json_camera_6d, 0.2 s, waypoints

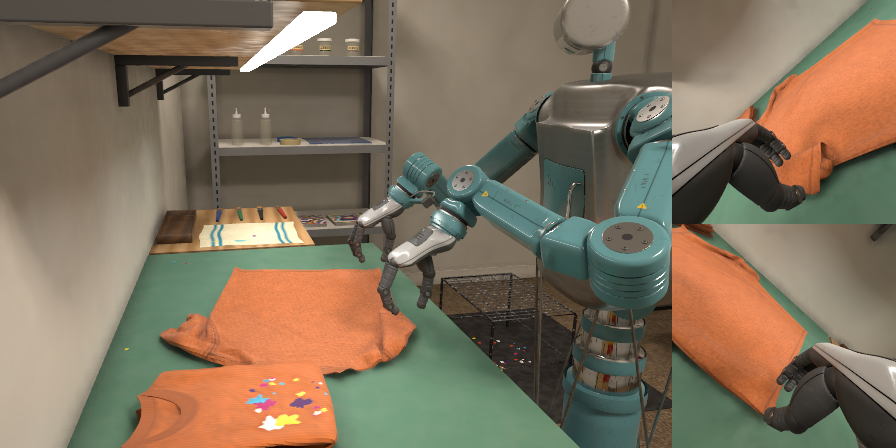R 85 74 1248, -2 97 24, -100 -1 -4, 35, tips 15 22 124, 21 72 126, 4 72 125. L 122 136 938, -2 97 23, 94 -6 34, 40, tips 15 -19 124, 21 -74 125, 4 -75 125. Base. Camera 414, 0 -97 -24
{"right": {"position": [0.085, 0.074, 1.248], "rotation": [0.040, 0.241, -0.970, -0.999, -0.013, -0.044], "gripper": 0.035, "thumb": [0.015, 0.022, 0.124], "index": [0.021, 0.072, 0.126], "middle": [0.004, 0.072, 0.125]}, "left": {"position": [0.122, 0.136, 0.938], "rotation": [-0.346, -0.226, 0.910, 0.938, -0.058, 0.342], "gripper": 0.040, "thumb": [0.015, -0.019, 0.124], "index": [0.021, -0.074, 0.125], "middle": [0.004, -0.075, 0.125]}, "base": [0.000, 0.000, 0.000]}

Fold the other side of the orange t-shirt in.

{"right": {"position": [0.085, 0.081, 1.250], "rotation": [0.041, 0.241, -0.970, -0.999, -0.013, -0.045], "gripper": 0.036, "thumb": [0.015, 0.022, 0.125], "index": [0.021, 0.072, 0.126], "middle": [0.004, 0.072, 0.125]}, "left": {"position": [0.122, 0.143, 0.940], "rotation": [-0.346, -0.227, 0.910, 0.938, -0.058, 0.342], "gripper": 0.040, "thumb": [0.015, -0.019, 0.124], "index": [0.020, -0.074, 0.125], "middle": [0.004, -0.074, 0.125]}, "base": [0.000, 0.000, 0.000]}
